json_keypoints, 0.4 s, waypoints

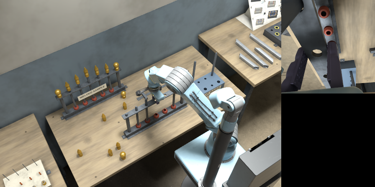R 487 144 209, -2 0 -100, 100 0 -2, 32. Base. Camera -380 672 1562, 55 -28 -79, -52 -85 -6
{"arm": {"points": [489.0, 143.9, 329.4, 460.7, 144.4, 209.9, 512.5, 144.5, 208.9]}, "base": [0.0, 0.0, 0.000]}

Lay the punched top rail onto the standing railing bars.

{"arm": {"points": [489.0, 143.9, 328.4, 453.6, 144.4, 209.0, 519.5, 144.6, 207.7]}, "base": [0.0, -0.1, 0.000]}
